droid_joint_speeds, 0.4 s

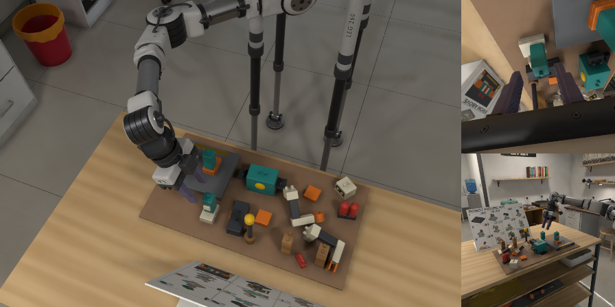R joints 50 89 -81 78 -71 89 117, 825 -35 114, -2 40 -92, -100 -3 1, 45. Torso joints 640. Base. Camera 1264 283 1025, -51 -26 -82, -39 92 -5

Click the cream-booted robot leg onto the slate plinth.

[-0.01, -0.04, -0.02, 0.03, -0.03, -0.05, 0.01, 0.59, 0.000, 0.000, 0.000, 0.000]
